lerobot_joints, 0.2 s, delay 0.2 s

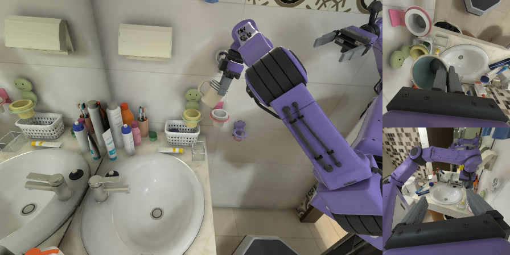R joints 144 96 93 137 125 66 -34, 305 -159 550, 41 86 -29, 91 -38 17, 94. L joints 128 8 65 69 79 116 -118, 555 54 364, 12 22 -97, -76 65 5, 10. Torso joints 784. Camera 185 623 684, 53 -59 -61, -71 -70 7
{"right_j1.pos": 143.9, "right_j2.pos": 95.7, "right_j3.pos": 92.7, "right_j4.pos": 137.0, "right_j5.pos": 125.0, "right_j6.pos": 65.6, "right_j7.pos": -34.2, "right_grip.pos": 100, "left_j1.pos": 128.0, "left_j2.pos": 7.8, "left_j3.pos": 65.0, "left_j4.pos": 69.0, "left_j5.pos": 79.3, "left_j6.pos": 116.2, "left_j7.pos": -117.6, "left_grip.pos": 11, "t1.pos": 783.7}

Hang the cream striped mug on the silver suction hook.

{"right_j1.pos": 143.9, "right_j2.pos": 95.8, "right_j3.pos": 92.7, "right_j4.pos": 137.1, "right_j5.pos": 125.1, "right_j6.pos": 65.6, "right_j7.pos": -34.2, "right_grip.pos": 100, "left_j1.pos": 129.0, "left_j2.pos": -4.3, "left_j3.pos": 66.1, "left_j4.pos": 59.6, "left_j5.pos": 78.4, "left_j6.pos": 115.2, "left_j7.pos": -133.4, "left_grip.pos": 0, "t1.pos": 783.7}
